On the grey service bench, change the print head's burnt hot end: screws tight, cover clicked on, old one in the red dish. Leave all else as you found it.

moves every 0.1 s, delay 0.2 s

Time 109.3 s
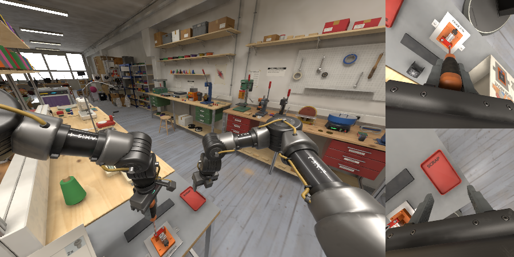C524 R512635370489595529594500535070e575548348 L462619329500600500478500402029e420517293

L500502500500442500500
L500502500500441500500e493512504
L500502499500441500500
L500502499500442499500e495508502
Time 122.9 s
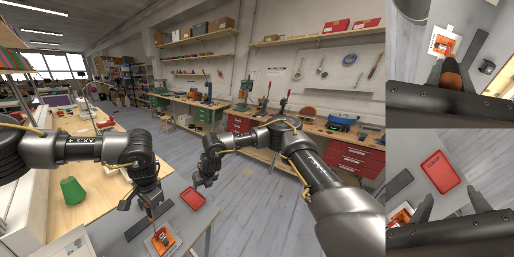C524 R512635370489595529594500535070e575548348 L462619329500600500417500556029e413530297

hold
hold
L500494500e501491497
L497485498500500499500e498481492
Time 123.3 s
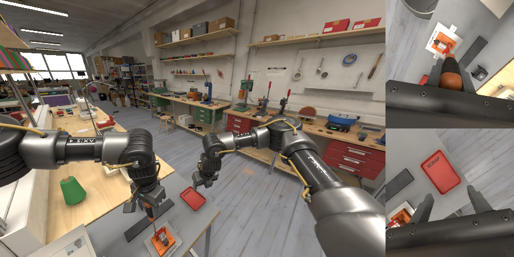C524 R512635370489595529594500535070e575548348 L462619329499600500411499545029e414530297

L486475491503500496500e477477483
L474470483505500494500
L466468479507500492500
R495499496500499500503 L464468478507500491500
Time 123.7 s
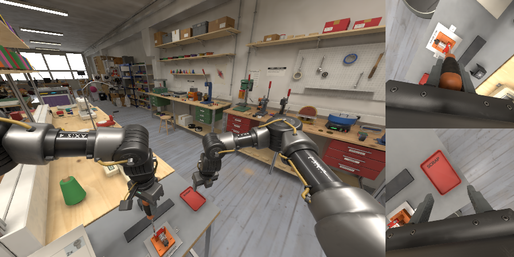C524 R511635370489595528594500535070e575548347 L459613328501600502411501545029e410524293

R482503486498496499500 L465469478506500491500
R469507474495492497500 L466468479506500492500
R462508467494491496500e454499504 L467468480507500492500e452492450
R459508465493490495500e451499502 L466469479507500492500e455494447
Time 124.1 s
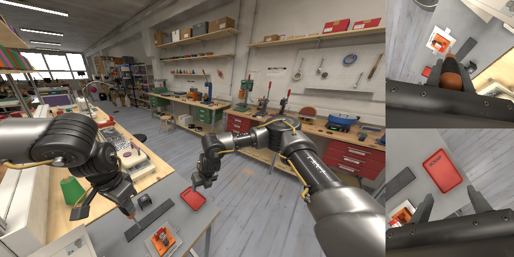C524 R509635368489596527593500537072e573548348 L446600320514598511411507545029e386519279

R459507465493490495500e452501500 L466469478507500492500
R459508465493490496500e451502497 L466468478507500492500
R460508465494490496500e449495493 L466467479507500492500
R461508466494490496500e449494490 L467467479506500492500
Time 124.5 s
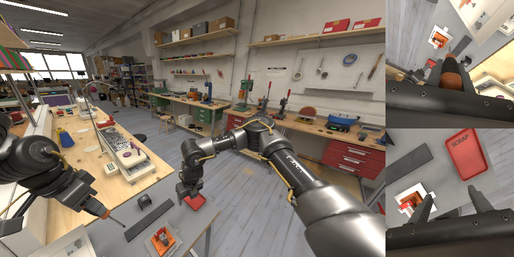C524 R492639354492598516587499550073e554549349 L432588311525595521412513546029e367517258

R461507467494491496500e451500488 L467468479506500492500
R462508467493491496500e454506487 L466467479507500492500
R468513472494492497500 L467468479507500492500
R476518479496494498500 L469470481506500492500
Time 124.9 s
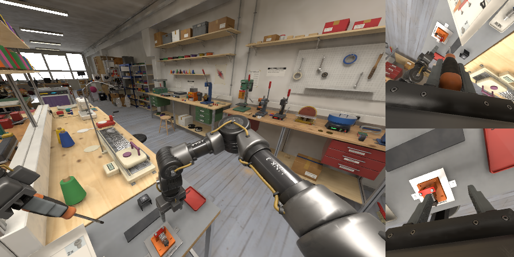C524 R475642340496600507579499562073e532548346 L417574303536588530414519548029e353521233

R487514488498496499500 L481481489504500495500
L494493497
hold
hold
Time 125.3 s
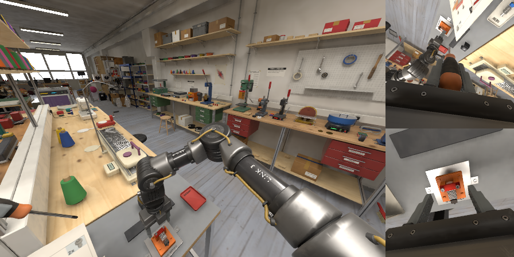C524 R465648331500600500573500569073e520552342 L405562295545581538416523549029e348527216

hold
hold
hold
R499500500 L499500499
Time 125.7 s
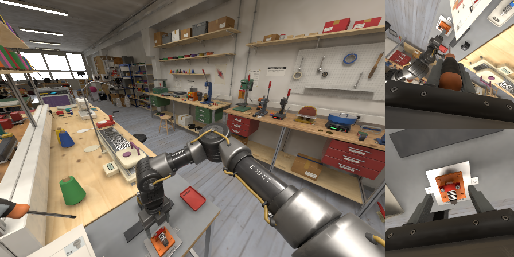C524 R464648331499600500572500569073e518552341 L405562295545581537416523549029e346527215

hold
hold
hold
L500500500
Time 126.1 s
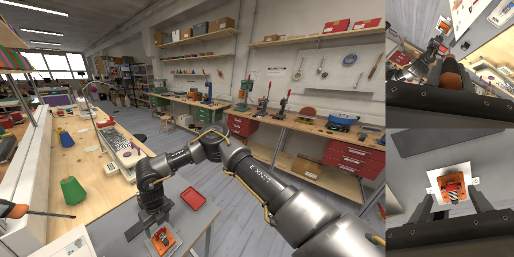C524 R464648331500600500572500569073e519553342 L405562295545581538416523549029e347528216

R500500499
R501507499500500500488
R502518500
R502522501499501499500
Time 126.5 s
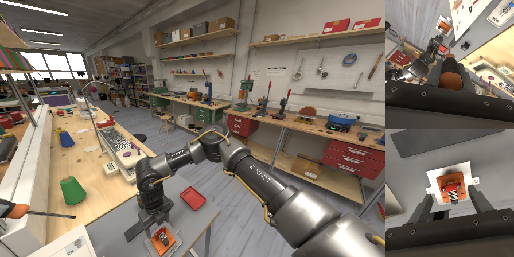C524 R464648331499600500572500569073e519553342 L405562295545581538416523549029e347528216

R501516501
R500508500500500500500
hold
hold
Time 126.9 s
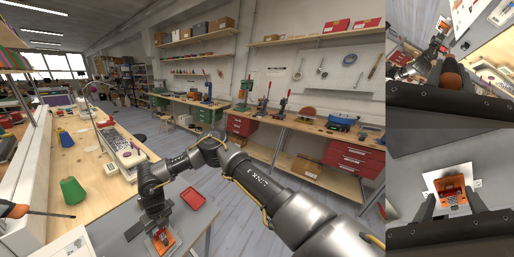C524 R465655331500600499573500568061e518558342 L405562295545581537416523549029e347527215

hold
R500500500500500500460
R500500500500500500460
R500500500500500500460
